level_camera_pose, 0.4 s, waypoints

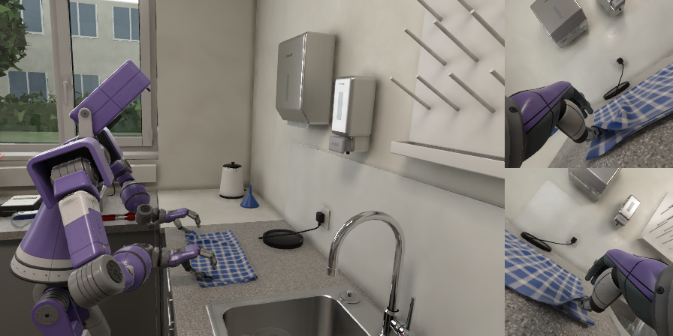R -134 564 1090, 65 73 19, 70 -68 21, 36, tips 15 21 124, 21 72 125, 4 72 125, -12 73 121. L -239 567 1469, 66 73 19, -70 68 -21, 28, tips 15 -25 124, 21 -69 125, 4 -68 125, -12 -69 121. Camera 1524, 1 19 98, 100 -4 0
R467641522565573519570432521036t500500500i500500500m500500500r500500500 L440642617566573519430568479028t500500500i500500500m500500500r500500500

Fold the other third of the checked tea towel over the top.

Rt500500501m500501500 L440643617566573519430568479016t500494500i500507500m500508500r500507500
